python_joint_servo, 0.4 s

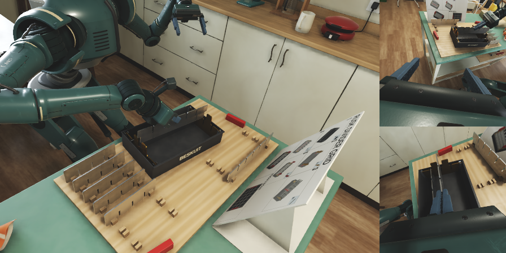R joints 106 81 -113 126 -81 35 -15, 437 -215 125, 45 60 -66, 80 -60 0, 3. L joints 18 45 25 130 -84 97 -15, 377 256 228, 46 -69 -56, -83 -55 0, 110. Torso joints 293. Base. Camera 556 -855 633, -9 77 -63, 97 21 12
right.servo_j([1.851, 1.418, -1.967, 2.197, -1.412, 0.614, -0.259])
right.gripper.move(0.003)
left.servo_j([0.311, 0.782, 0.428, 2.273, -1.461, 1.691, -0.254])
left.gripper.move(0.110)
torso.move(0.293)
base.move(0.000, 0.000, 0.000)

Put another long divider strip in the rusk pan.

right.servo_j([1.840, 1.412, -1.973, 2.194, -1.433, 0.600, -0.242])
right.gripper.move(0.000)
